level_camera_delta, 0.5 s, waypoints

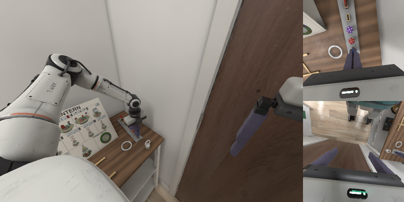R 244 214 92, 0 100 0, -77 0 64, 128. L -95 545 456, 0 100 0, 75 0 66, 3. Base. Head 40 32. Camera 590, 0 53 85, 100 0 0

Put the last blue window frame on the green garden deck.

L497450500500495500497 B500500500 E500500
